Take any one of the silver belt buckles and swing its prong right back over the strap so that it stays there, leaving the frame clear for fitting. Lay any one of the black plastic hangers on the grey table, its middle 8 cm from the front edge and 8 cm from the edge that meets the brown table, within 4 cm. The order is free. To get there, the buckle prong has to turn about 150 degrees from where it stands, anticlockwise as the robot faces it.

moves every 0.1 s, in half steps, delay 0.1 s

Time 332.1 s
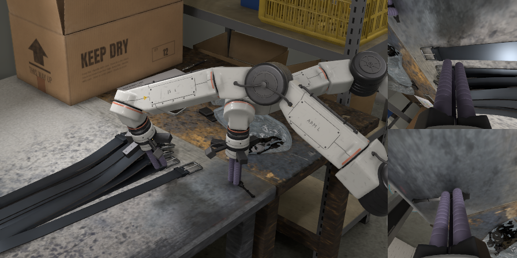C529 R535758631500600501406500533010e628678657 L480745632533591526429542443010e549656590

hold
R502498494 L503504500
R500486497 L503512500
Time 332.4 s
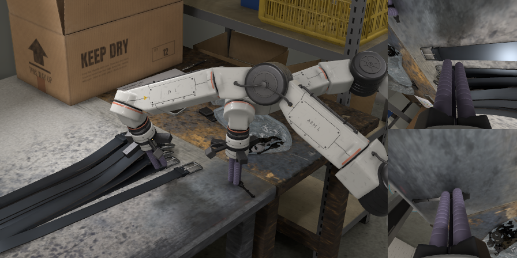C529 R535758631500600501406500533010e628678657 L480745632533591526429542443010e549656590

R491468511504502508500 L503520500
R481456531512502517500 L504524498
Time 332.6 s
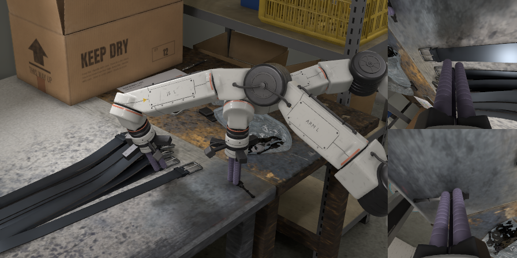C529 R534757631500600501406499533010e628677657 L479747632533591526429542443010e549656590

R466464555518502522500 L505524497
R450478575520504523500 L504522498
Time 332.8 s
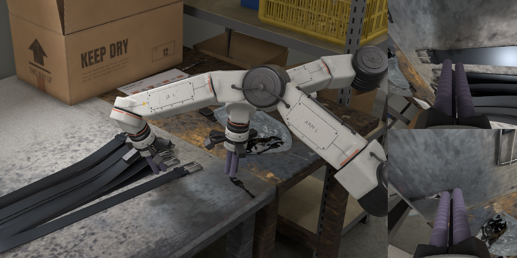C529 R531752636492599507406490534010e630674658 L479750632533591526429542443010e549657591

R441496583520504526500 L503520500
R443510580520504526500 L502516501
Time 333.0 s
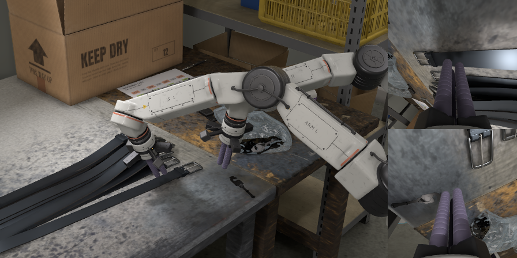C529 R525750645483598514408479534010e630673658 L480753632533591526429542443010e548659591

R451516571520504526500 L503518500
R459518557520504526500 L504520498
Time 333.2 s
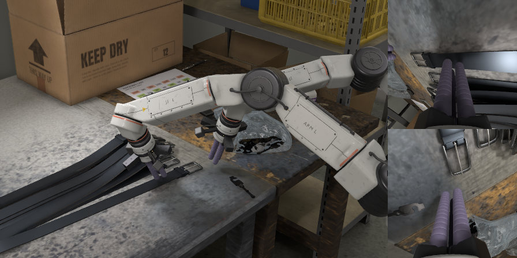C529 R518752654474594522411468533010e630675659 L479755632533591526429542443010e548660591

R471516543517502521500 L504512498
R482514529512502514500
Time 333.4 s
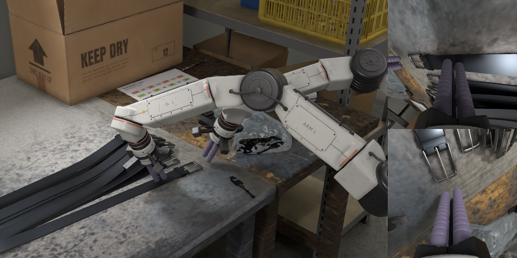C529 R514754659466590528415458532010e630677660 L479756632533591526429542443010e547661592

R490508515
hold
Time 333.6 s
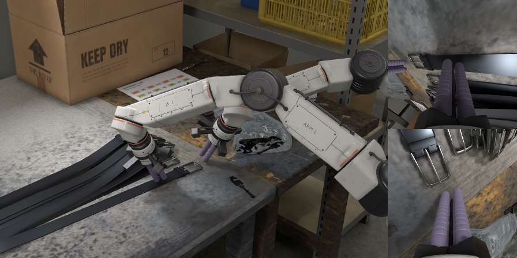C529 R512756662463587532417453531010e630678661 L479756632533591526429542443010e547661592

hold
hold
hold
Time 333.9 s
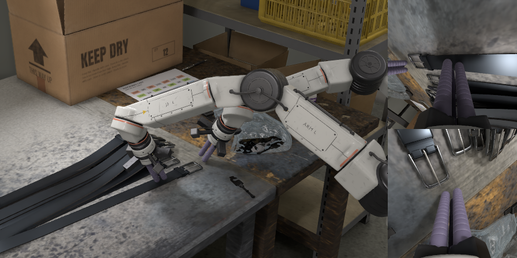C529 R511756662463587532417453531010e630678661 L479756632533591526429542443010e547661592

R498504496
R492508491
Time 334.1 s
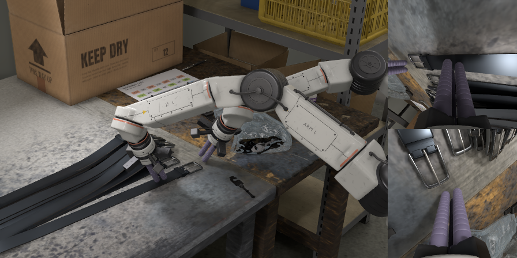C529 R511756662463587532417453531010e630678661 L479756632533591526429542443010e547661592

R490508490
R493504492
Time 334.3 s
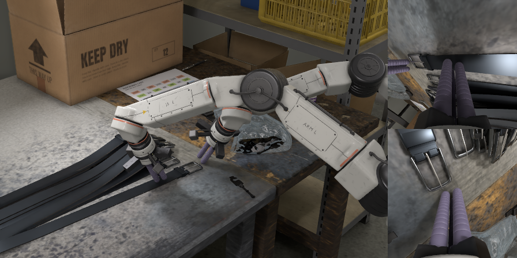C529 R510757661463587532417453531010e629680659 L479756632533591526429542443010e547661592

R494502495
R494502495
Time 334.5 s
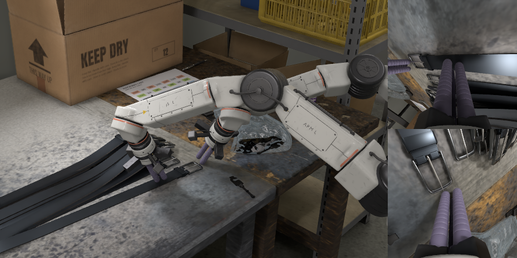C529 R510757661463587532417453531010e628681658 L479756632533591526429542443010e547661592

R495500493
R498496493
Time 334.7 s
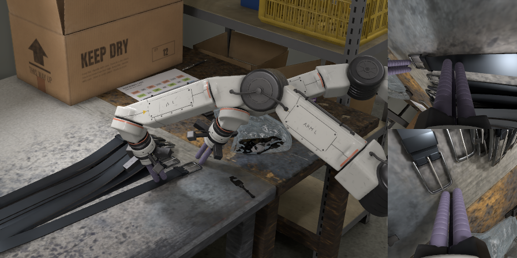C529 R509757660463587532417453531010e628681657 L479756632533591526429542443010e547661592

R497490495
R497484495
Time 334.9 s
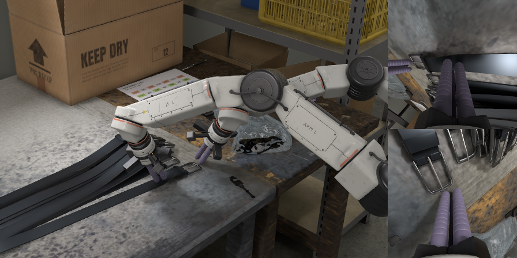C529 R508757660463587532417453531010e627681657 L479756632533591526429542443010e547661592

R495484493
R495482493e494514495
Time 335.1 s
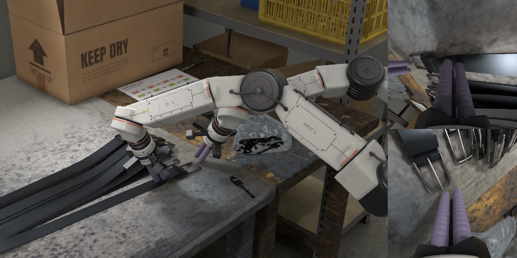C529 R508755660463587532417453531010e627681656 L479756632533591526429542443010e547661592

R493480492e494522498
R495482493e494522498
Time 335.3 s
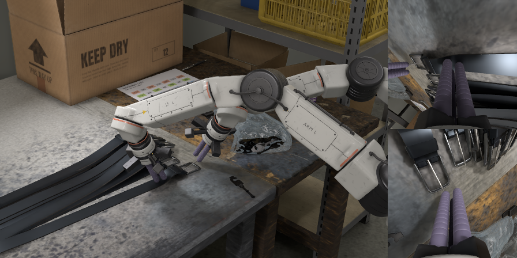C529 R507753659463587532417453531010e627681656 L479756632533591526429542443010e547661592

R498490493e494520498
hold
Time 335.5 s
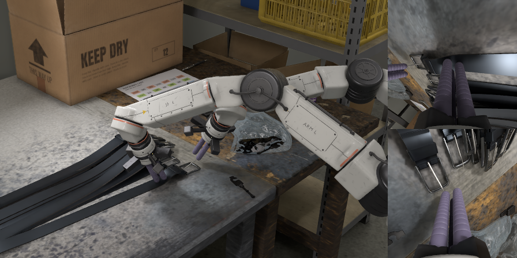C529 R507752659463587532417453531010e627683656 L479756632533591526429542443010e547661592

hold
hold
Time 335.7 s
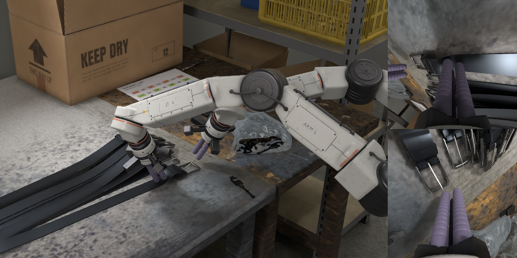C529 R507752658463587532417453531010e626684656 L479756632533591526429542443010e547661592

R495492493497498503500
R490484490495500506500 L506502499
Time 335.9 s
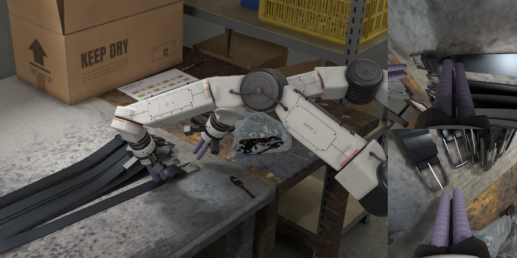C529 R506751658463587532417453531010e626684656 L479756632533591526429542443010e547661592

R489480488494500508500 L504492498e496510505
R488482486492500509500 L501480496e497504500
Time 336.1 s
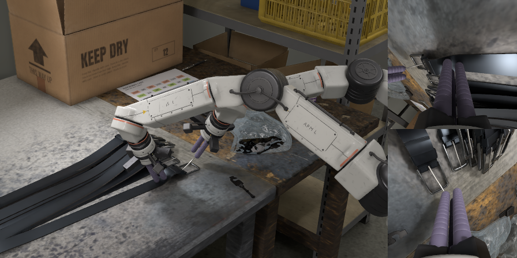C529 R505749657461587530418452532010e627683656 L479756632533591526429542443010e547661592

R487482487493500512500 L496464489e493498492
R487482487492500514500 L494452482
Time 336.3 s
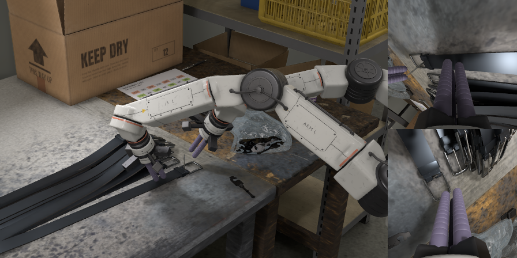C529 R503748656458586528420450533010e627683657 L479754631533591526429542443010e548660592

R485488483490500512500 L494448475
R481492482489500514500 L493448471
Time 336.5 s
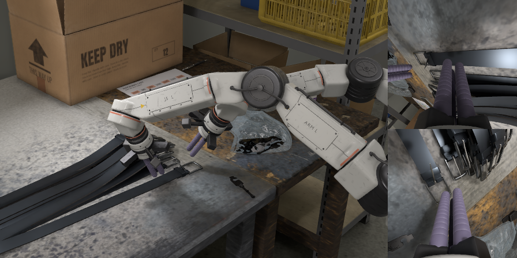C529 R501746654453585525423447535010e627683658 L478749629533591526429542443010e548658590

R478496480487500516500 L492450465
R475500480488500518500 L495454465
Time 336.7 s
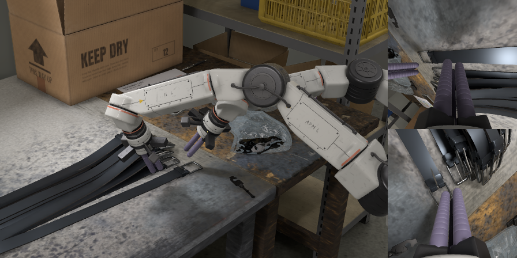C529 R498746652449583521426445538010e628684659 L476743626533591526429542443010e548655587

R476506478487500520500 L498460468
R476508478486498517500 L500466472
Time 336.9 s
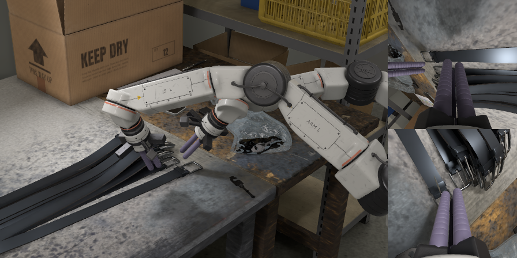C529 R495746650443581517430442541010e628686660 L476738622533591526429542443010e548653584

R478510480487498516500 L501476480
R481510482490500515500 L501484486
